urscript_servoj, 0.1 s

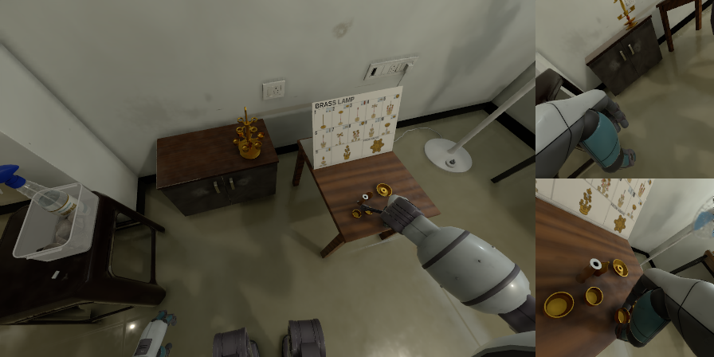R joints 15 49 -10 114 -1 -80 71, 474 -521 447, -18 -19 -96, 73 -69 0, 14, tips 21 33 153, 23 81 155, 9 54 87. L joints -22 15 9 116 21 -23 -4, 200 339 336, -1 0 -100, -100 0 1, 45, tips 21 -25 153, 30 -91 154, 6 -91 154. Torso joints 281. Base. Head -7 58. Camera 246 -8 1215, 52 -6 -85, -12 -99 0
servoj([0.2565, 0.8563, -0.1696, 1.9839, -0.0091, -1.3877, 1.2313]) # right
rq_move(225) # right
set_thumb([0.021, 0.033, 0.153]) # right
set_index([0.023, 0.081, 0.155]) # right
set_middle([0.009, 0.054, 0.087]) # right
servoj([-0.3859, 0.2532, 0.1606, 2.0252, 0.3666, -0.3967, -0.0748]) # left
rq_move(158) # left
set_thumb([0.021, -0.025, 0.153]) # left
set_index([0.030, -0.091, 0.154]) # left
set_middle([0.006, -0.091, 0.154]) # left
set_torso([0.281])
set_base([0.000, 0.000, 0.0000])
set_head([-0.1216, 1.0139])

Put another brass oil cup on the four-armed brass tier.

rq_move(255) # right
set_thumb([0.022, 0.044, 0.150]) # right
set_index([0.025, 0.069, 0.153]) # right
set_middle([0.009, 0.054, 0.083]) # right
rq_move(157) # left
set_base([0.000, 0.000, 0.0001])
set_head([-0.1188, 1.0139])
